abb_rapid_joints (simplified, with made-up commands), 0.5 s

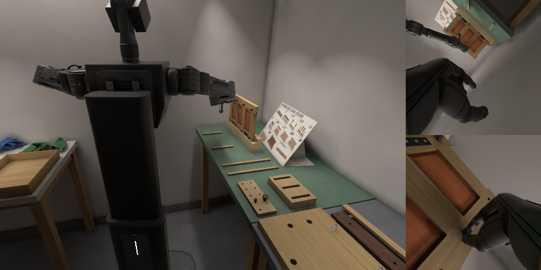R joints 71 39 -96 55 -9 -58 15, 711 -483 276, 22 -98 0, 96 22 -17, 3, tips 13 28 104, 14 48 105, 6 38 53, -9 36 47, -18 35 43. L joints 94 63 -123 71 25 54 -38, 631 338 336, 94 -33 -1, 33 93 18, 22, tips 12 -15 104, 13 -63 105, 6 -36 62, -8 -34 55, -17 -32 50. Torso joints 924. Base. Camera -778 -290 640, 92 2 -39, 3 -100 0
T_ROB_R: MoveAbsJ [71.5,39.3,-95.7,55.0,-9.4,-57.7,15.2], v10, fine, tool0;
T_ROB_R: g_MoveTo 2.6;
T_ROB_R: Set_thumb [12.8,27.8,104.2];
T_ROB_R: Set_index [13.9,48.0,105.1];
T_ROB_R: Set_middle [5.6,38.1,52.9];
T_ROB_R: Set_ring [-8.7,36.1,46.8];
T_ROB_R: Set_little [-18.2,35.1,43.1];
T_ROB_L: MoveAbsJ [93.5,63.5,-122.9,71.0,25.3,53.5,-37.6], v10, fine, tool0;
T_ROB_L: g_MoveTo 21.9;
T_ROB_L: Set_thumb [12.4,-15.5,104.2];
T_ROB_L: Set_index [12.8,-63.5,105.4];
T_ROB_L: Set_middle [5.6,-36.4,62.1];
T_ROB_L: Set_ring [-8.1,-33.9,55.2];
T_ROB_L: Set_little [-17.4,-32.2,49.5];
Set_torso [924.5];
Set_base [0.0,0.0,0.0];

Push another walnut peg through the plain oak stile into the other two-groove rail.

T_ROB_R: MoveAbsJ [72.3,38.7,-97.5,53.2,-8.4,-57.0,16.1], v20, fine, tool0;
T_ROB_R: g_MoveTo 0.0;
T_ROB_R: Set_thumb [13.1,38.5,101.3];
T_ROB_R: Set_index [15.7,36.4,101.2];
T_ROB_R: Set_middle [5.6,38.1,52.8];
T_ROB_R: Set_ring [-9.0,35.4,47.1];
T_ROB_R: Set_little [-17.8,35.1,43.2];
T_ROB_L: MoveAbsJ [93.4,63.4,-122.9,70.9,25.4,53.6,-37.7], v10, fine, tool0;
T_ROB_L: g_MoveTo 21.6;
T_ROB_L: Set_thumb [13.2,-15.2,104.2];
T_ROB_L: Set_index [12.4,-63.8,104.9];
T_ROB_L: Set_middle [5.6,-36.4,61.6];
T_ROB_L: Set_ring [-8.2,-33.7,55.2];
T_ROB_L: Set_little [-17.2,-32.3,49.6];
Set_base [-0.1,0.1,0.0];
